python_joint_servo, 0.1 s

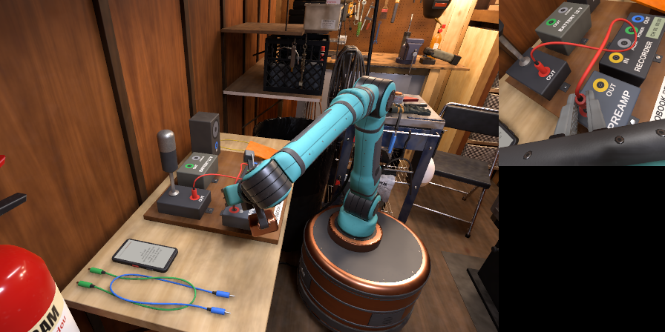R joints -85 17 85 -45 98 -66, 275 687 118, 68 -34 -65, -45 -89 0, 14. Camera -136 1185 596, 51 -70 -51, -80 -60 2
arm.servo_j([-1.489, 0.296, 1.482, -0.793, 1.714, -1.154])
arm.gripper.move(0.014)

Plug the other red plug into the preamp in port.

arm.servo_j([-1.489, 0.299, 1.492, -0.792, 1.706, -1.146])
arm.gripper.move(0.000)
